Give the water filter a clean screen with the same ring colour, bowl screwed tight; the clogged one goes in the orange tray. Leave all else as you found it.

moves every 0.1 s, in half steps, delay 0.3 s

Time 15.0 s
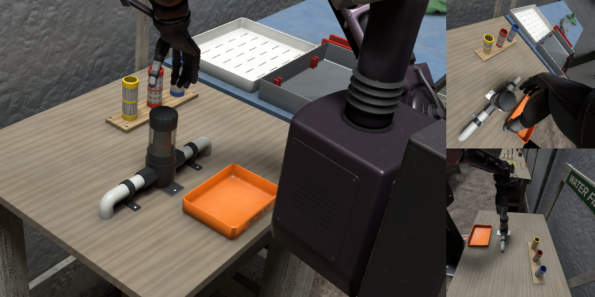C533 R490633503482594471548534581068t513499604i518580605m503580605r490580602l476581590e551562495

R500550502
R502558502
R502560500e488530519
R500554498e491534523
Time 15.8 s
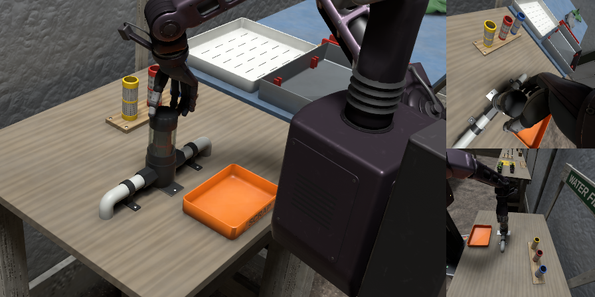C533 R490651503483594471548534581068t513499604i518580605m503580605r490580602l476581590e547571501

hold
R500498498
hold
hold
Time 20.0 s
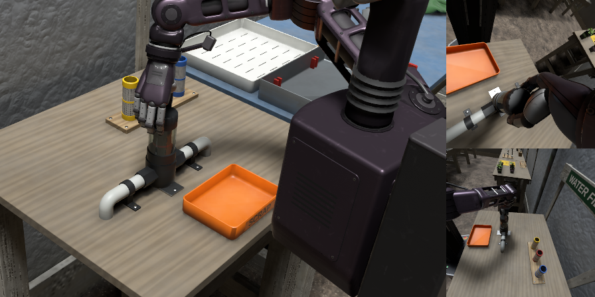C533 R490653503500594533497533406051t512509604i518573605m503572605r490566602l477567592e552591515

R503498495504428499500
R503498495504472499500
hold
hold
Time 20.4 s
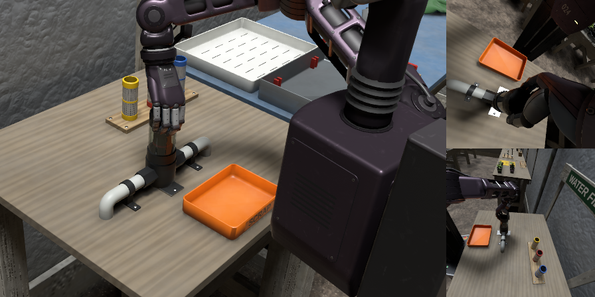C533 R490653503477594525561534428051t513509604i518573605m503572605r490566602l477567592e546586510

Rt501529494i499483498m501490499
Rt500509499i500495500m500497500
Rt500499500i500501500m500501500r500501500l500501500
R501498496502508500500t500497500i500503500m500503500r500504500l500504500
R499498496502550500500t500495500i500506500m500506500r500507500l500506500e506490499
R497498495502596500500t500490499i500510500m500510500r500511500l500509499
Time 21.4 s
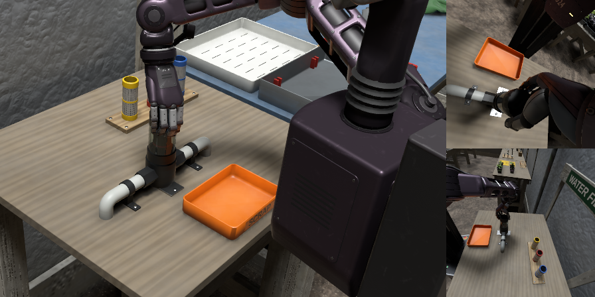C533 R490653503490594533528534410068t513500604i518582605m503580605r489575602l476576591e548584510

R496498499500630500500m500499500
R496498499500628502500t500502500e526472498
R496498501500628500500t500501500e522476497
R498498502500628500500e518484498
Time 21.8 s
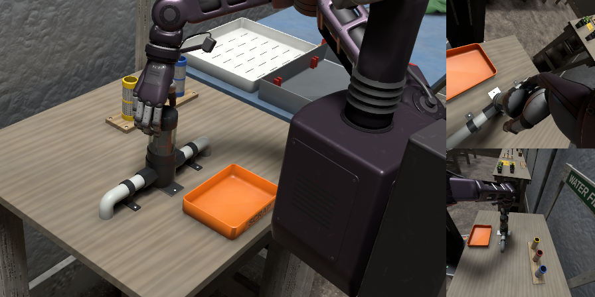C533 R490653503520594528447535422066t513499604i518578605m503578605r489578602l476579590e555584514

R499500504500630500500e512486497
R500500502500628502500e503488495
R500498500500628500500e496490493
R502498500500630500500
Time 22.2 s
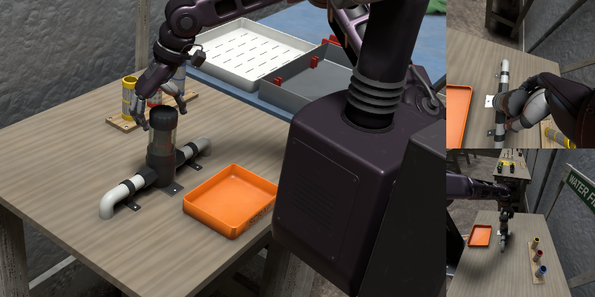C533 R490653503535594499406535503065t513501604i518578605m503578605r489578602l476580590e559579513

R502498502500630500500e478488484
R504500501500630500500
R504500499500628500500
R506500499502628500500
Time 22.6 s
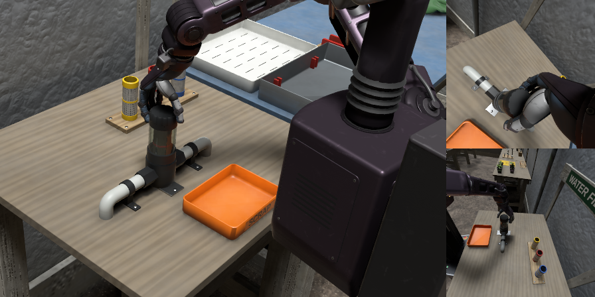C533 R490653503524594475436535568065t513500604i518578605m503578605r489578602l476580590e556577510

R503498497502630500500
R505498495502628500500e464490469
R505500495500628500500e464488465
R503498493500618500500
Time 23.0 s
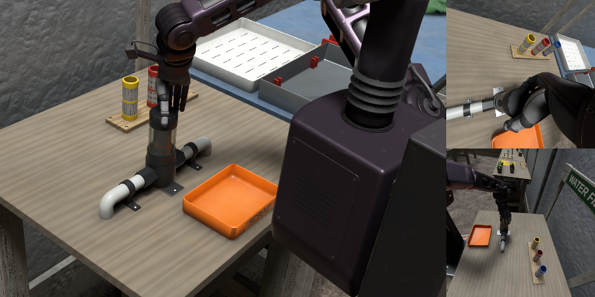C533 R491653503495594466514534593065t513500604i518578605m503578605r489578602l476580590e550575506

R501498494502578500500
R499500496502532500500
hold
hold
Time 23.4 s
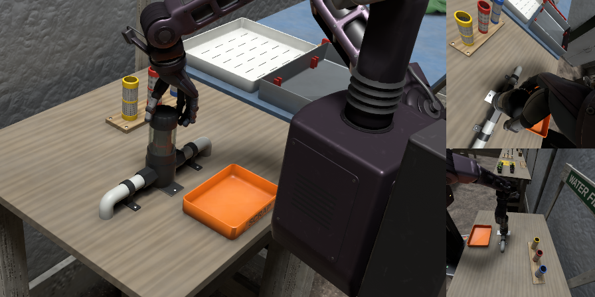C533 R490653503471594481579534551065t513500604i518578605m503578605r489578602l476580590e544574500

R502498498
Rt500512500i500488500m500488500r500489500l501489502
hold
Rt500512500i500488500m500488500r500489500l500492501
Rt500506500i499497500m500499500r500498500
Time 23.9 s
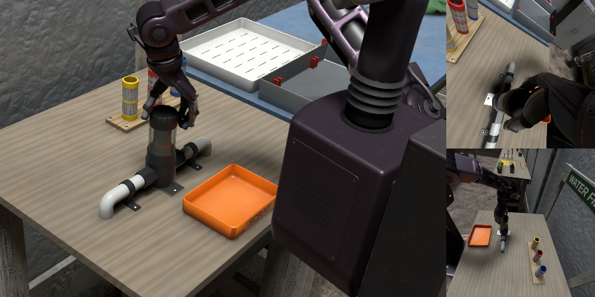C533 R490653503470594484582534546065t513501604i518578605m503578605r489578602l476579590e544574500

Rt501522498i499490500m500496499
Rt502537492i499482498m500491498
R498500498500474500500t503540489i499478497m500488497
R498500500498426500500t503539488i499475496m501486497r500498500l500498500e517496511
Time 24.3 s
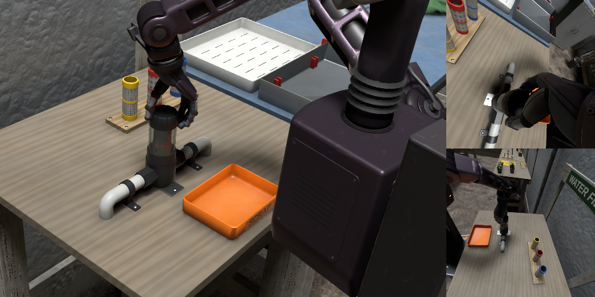C533 R491653503470594484582534546054t513506605i518573605m503572606r489567602l477569592e544574500

R498500502498388502500m501485497
R497498503498374502500
R494498501498372502500e539506530
R494500499498372500500
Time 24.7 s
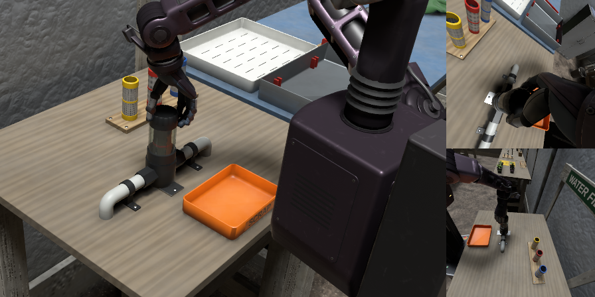C533 R490653503478594475563534570051t514510605i518574605m503573605r489567602l477569592e546573502

R493498497498370500500
R493500497496370501500e541528538
R493500495496372501500t501537489
R494498493498372500500
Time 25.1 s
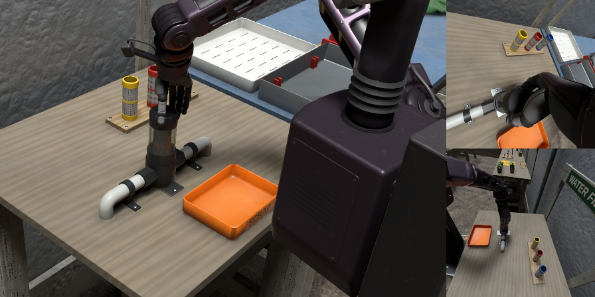C533 R490653503510594468474533591051t514510605i518574605m503573605r489566602l477568592e553576508

R494498493498372498500e525542531
R496500493498372498500e514546526
R498498490498372498500e505550523
R498498492498372498500e496554519
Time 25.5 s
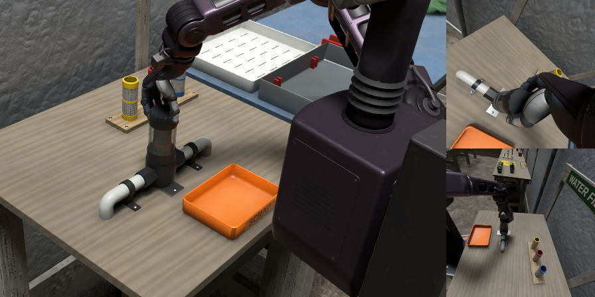C533 R490652503531594488413533537051t513509605i518573605m503572605r489566602l477568592e560583515

R500500492499372496500e484550512
R500498490502370498500e474544504
R502498489501370496500e468520493
R504500491499370496500e458484479
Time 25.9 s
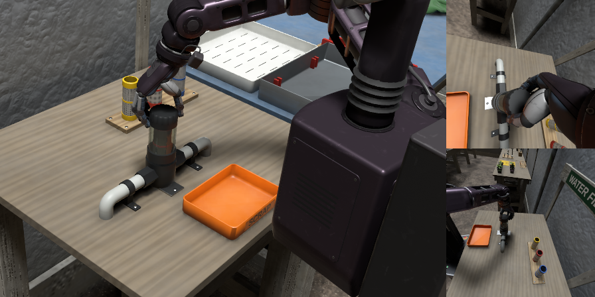C533 R490652503530594513412533465051t513509605i518573605m503572605r489566602l477568592e560593519

R504500491501370496500e456456467
R505498493502370498500t501538488e454450461
R505498495503370497500e456458461
R505498497503372497500e461466464
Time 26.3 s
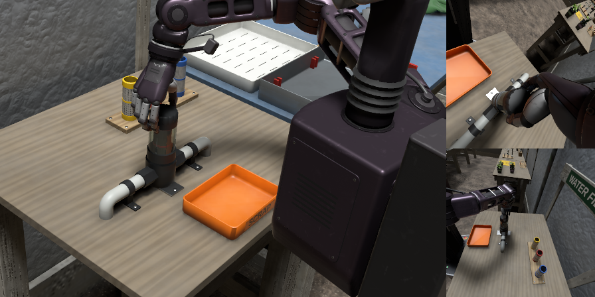C533 R490652503509594532473533410051t513509605i518573605m503572605r489566602l477568592e554592516

R505498497503398497500e471474472
R503498495502446500500
hold
hold
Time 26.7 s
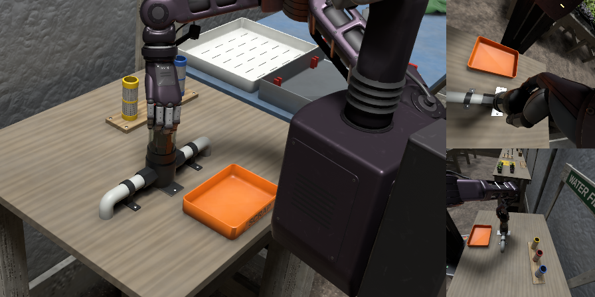C533 R490652503480594527553533422051t513509604i518573605m503572605r489566602l477568592e547585510

hold
Rt500520497i500487499m501493499
Rt500501500i500500501m500499500
Rt500498500i500502500m500502500r500502500l500502500
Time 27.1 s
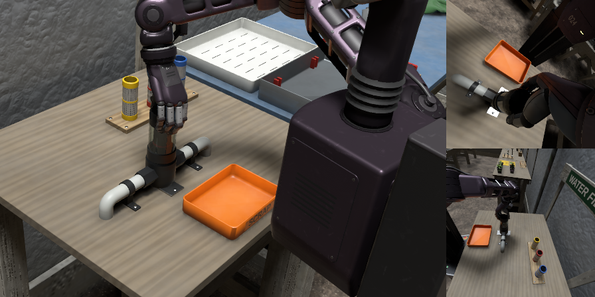C533 R490652503477594524563533430051t513509604i518573605m503572605r489566602l477568592e546585509

R501498496504510499500t500497500i500504500m500504500r500505500l500505500
R499498496504550499500t500490499i500509499m500510500r500512500l500509499e503488497
R497498495502596500500m500508500
R495498495500622500500t500494500i499502500m500502500l501505499
R495500497500628500500t500500501i499496500e533504519
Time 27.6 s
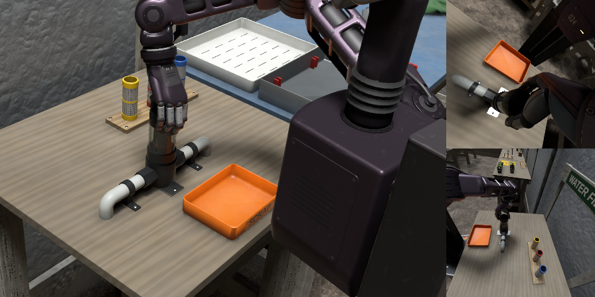C533 R490652503478594526559534427058t513505604i518576605m503575605r489569602l476571592e546584509

R496500499500628500500t500503501l500502499e539514526
R496500499500628500500t500503500e540506522
R496498501500630500500e533488511
R496498501500628500500l500501500
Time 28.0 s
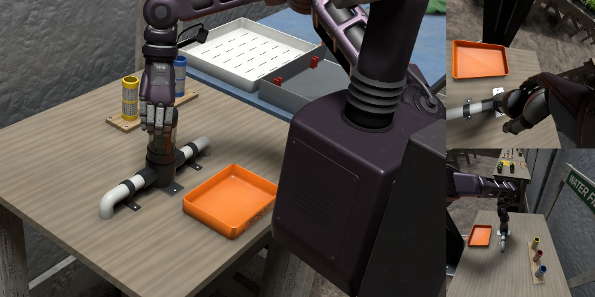C533 R490652503505594534487535407069t513498604i517579605m503579605r489578602l477578591e552584512

R498498500500628500500e521472495
R498498500500628500500e518480496
R498498502500628500500e512488497
R500500502500630500500e503488495
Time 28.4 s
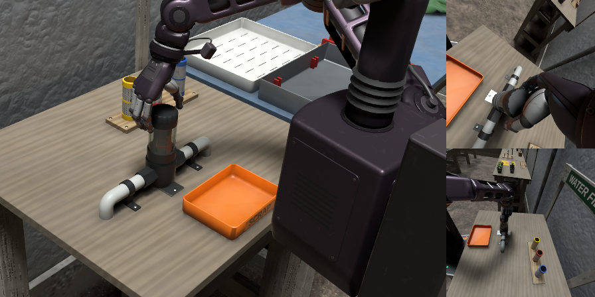C533 R490652503530594518419535453065t513501604i517578605m503579605r489578602l477579590e557580513

R500498502500630502500e497492495
R500498502500630502500
R502500502500628500500e478490484
R504500499500628500500
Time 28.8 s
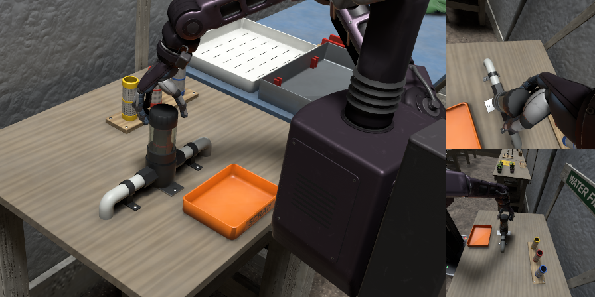C533 R491652503532594488413535534065t513500604i517578605m503579605r489578602l477579590e559578512

R504500499500630500500
R504498499500628500500e462482467
R505498497500628500500
R505498495502630500500
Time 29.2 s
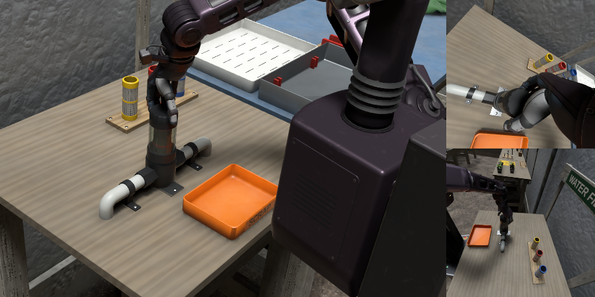C533 R490652503510594467472535589065t513500604i517578605m503579605r489578602l477579590e554575508

R505500495502628500500e462494469
R503500495500620500500e466492469
R501498496500578500500
R501498496500532500500
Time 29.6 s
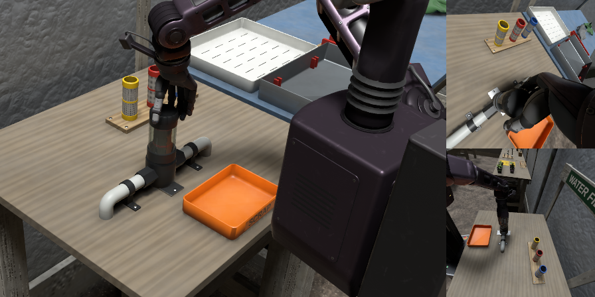C533 R491652503480594472553534577065t513500604i517578605m503579605r489578602l477579590e546573502

hold
hold
hold
Rt500513500i500487500m500488500r500489500l500489502
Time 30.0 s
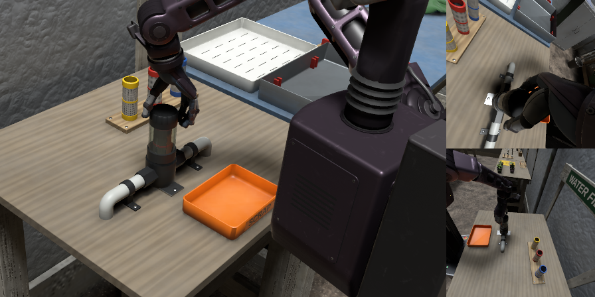C533 R491652503470594483582535546065t513500604i517578605m503579605r489578602l477579590e544572499

hold
Rt500513500i500488500m500488500r500489500l500493501
Rt500507500i500496500m501500499r500497500
Rt501523497i500489499m501497499
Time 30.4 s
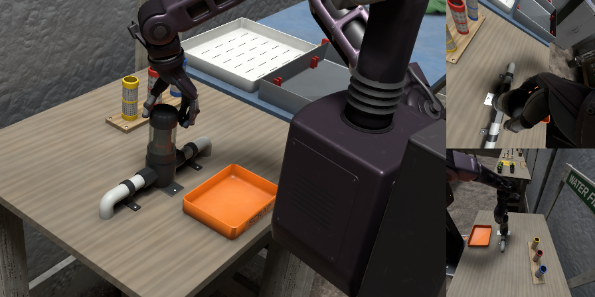C533 R491652503470594483582535546056t513505604i517573605m503574606r489573603l477573592e544572499

Rt503538491i500481498m501493498
R498500498500474500500t503541489i500477497m500490498
R498500502500426500500t503540488i499474496m500487498r500498500l500497500
R497500503500388500500m501486498e527498519
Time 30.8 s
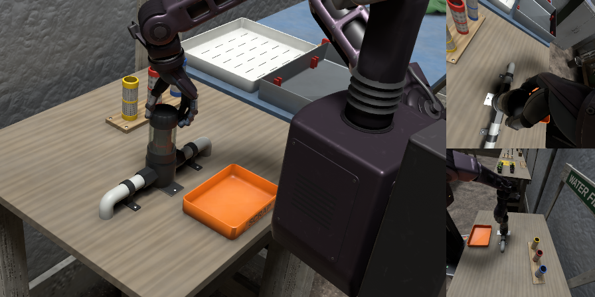C533 R491652503470594483582535546052t513507604i518573605m503572605r489567603l477570592e544572499

R497500503500374500500
R494500501498370500500e537504529
R494500501498372500500
R494500499498372500500
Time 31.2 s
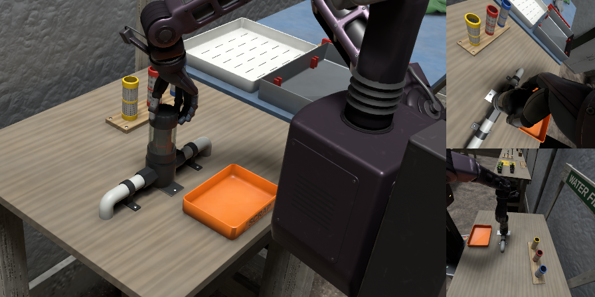C533 R490652503484594471546533582051t513510605i517573605m503572605r489566603l477567592e548572502

R493500497498372500500e541526538
R493500495496372501500
R494500493496372499500
R494500493498372498500e524546534
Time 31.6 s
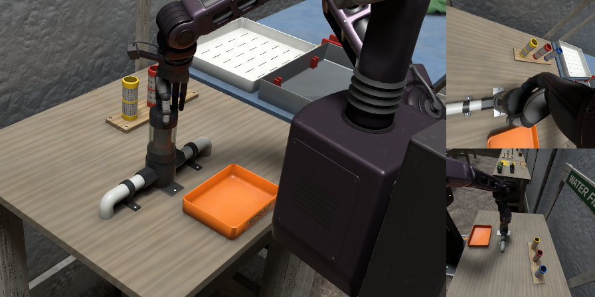C533 R491652503513594469465533587051t513510605i517573605m503572605r489565603l477567592e555576509

R496500491498372498500e514546528
R498500490498370498500e505550523
R498500490498370498500e496554519
R500500490500370498500e484550512
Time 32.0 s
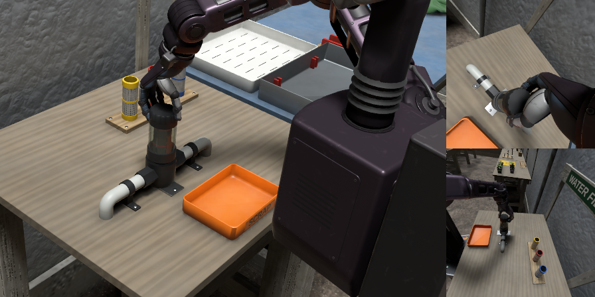C533 R490652503532594491410534527051t512510605i517573605m503573605r489565603l477567592e561584516

R502500489499370496500e477546505
R504500489501370496500e468522495
R504500491501372496500e458484479
R506500490502372498500e456456467
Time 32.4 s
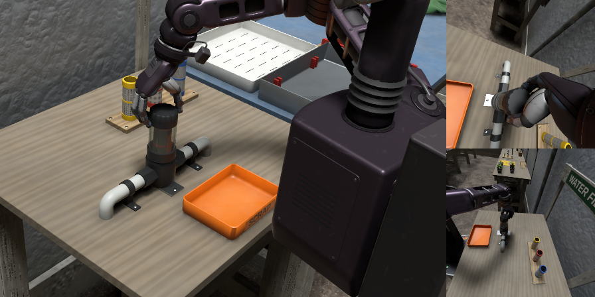C533 R490652504527594520423533446051t512510605i517573605m503572605r489565603l477567592e559594519

R507500492502372498500e455454463
R507500494502370498500e457460462
R507500496503370497500e461464462
R507500496503396497500e470470468
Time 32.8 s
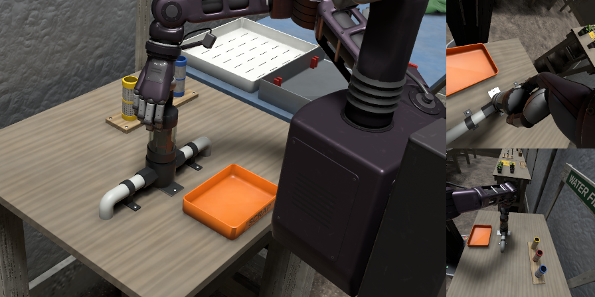C533 R490651503501594534493534406051t513509605i517573605m503572605r489565603l477567592e552589514

R505500497503446497500
hold
hold
hold
